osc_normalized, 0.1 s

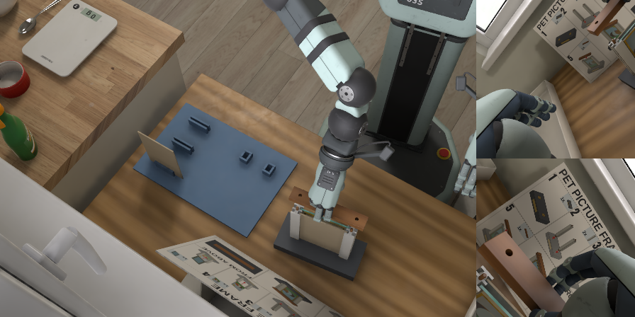R 596 -48 252, 0 -1 -100, 100 -1 0, 23, tips 13 21 104, 20 57 105, 5 57 105, -9 36 47. L 436 174 302, 0 0 -100, -100 0 0, 81, tips 13 10 103, 18 -89 104, 3 -89 105, -11 -90 102. Base. Camera 1041 47 1311, -40 -26 -88, -42 91 -8

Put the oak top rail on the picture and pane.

[-0.002, 0.000, -0.017, 0.000, 0.000, 0.000, 0.79, 0.000, 0.000, 0.000, 0.000, 0.000, 0.000, 0.000, 0.000, 0.000, 0.000, 0.000, 0.000, 0.001, -0.003, 0.000, 0.000, 0.000, 0.000, -1.00, 0.000, 0.000, 0.000, 0.000, 0.000, 0.000, 0.000, 0.000, 0.000, 0.000, 0.000, 0.000, 0.000, 0.000, 0.000]
